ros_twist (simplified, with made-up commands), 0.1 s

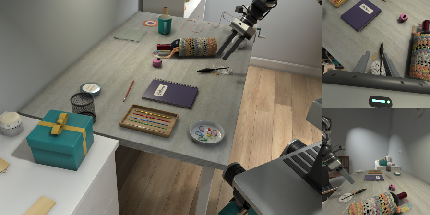R 39 -621 100, 56 -8 -82, -20 -98 -4, 48. Camera 886 386 728, -38 -71 -59, -89 45 4

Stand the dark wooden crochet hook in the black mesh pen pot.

twist: {linear: {x: 0.024, y: -0.055, z: -0.049}, angular: {x: 0.00, y: 0.31, z: 0.11}}
gripper: {position: 0.047}
